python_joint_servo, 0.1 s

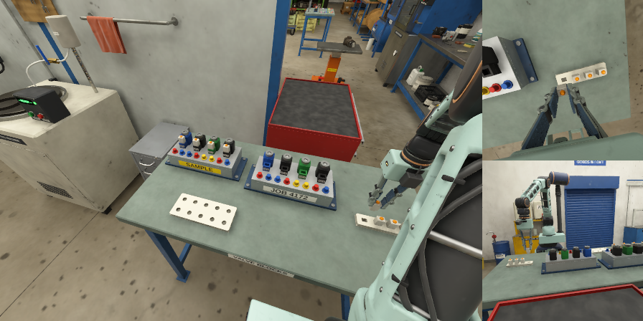R joints -1 23 -25 108 12 52 -29, 460 -153 128, 1 0 -100, -1 -100 0, 23. Torso joints 400. Base. Head 17 44. Camera -1 158 641, 69 21 -69, 29 -96 0
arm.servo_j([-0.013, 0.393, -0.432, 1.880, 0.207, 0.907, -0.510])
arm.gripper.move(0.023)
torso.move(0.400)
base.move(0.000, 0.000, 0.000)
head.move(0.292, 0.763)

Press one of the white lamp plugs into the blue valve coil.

arm.servo_j([-0.078, 0.331, -0.435, 1.826, 0.161, 1.021, -0.412])
arm.gripper.move(0.013)
